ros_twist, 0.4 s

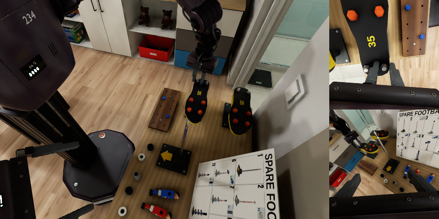R 370 -241 334, 53 64 -56, 56 -76 -33, 110. L 558 276 151, 0 0 -100, -96 26 0, 24. Base. Camera 551 -282 669, -15 57 -81, 97 25 0

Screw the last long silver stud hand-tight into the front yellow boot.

right_twist: {linear: {x: 0.000, y: 0.000, z: 0.000}, angular: {x: 0.00, y: 0.00, z: 0.00}}
right_gripper: {position: 0.110}
left_twist: {linear: {x: 0.000, y: 0.000, z: -0.002}, angular: {x: 0.00, y: 0.00, z: 2.17}}
left_gripper: {position: 0.024}
cmd_vel: {linear: {x: 0.000, y: 0.000}, angular: {z: 0.000}}
